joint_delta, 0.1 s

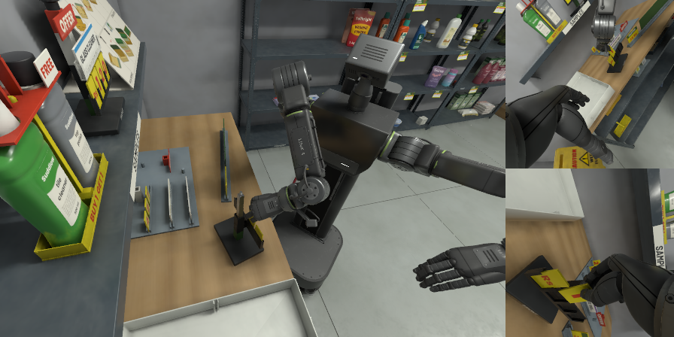R joints 137 -8 -141 91 106 -80 93, 521 -79 1014, -16 -47 -87, 87 -47 10, 0, tips 13 32 104, 20 44 106, 6 45 105, -8 35 47, -18 35 43. L joints 138 68 -114 88 128 -81 -36, 482 341 1147, 1 0 -100, -55 84 0, 81, tips 13 10 103, 18 -89 104, 3 -90 105, -11 -90 102, -24 -88 86. Torso joints 660. Base. Camera 885 118 1609, -61 -37 -70, -58 81 7

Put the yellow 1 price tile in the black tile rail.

R497497503494496502492500t501510497i498494497m499496498r500500500l500499501 B500500500
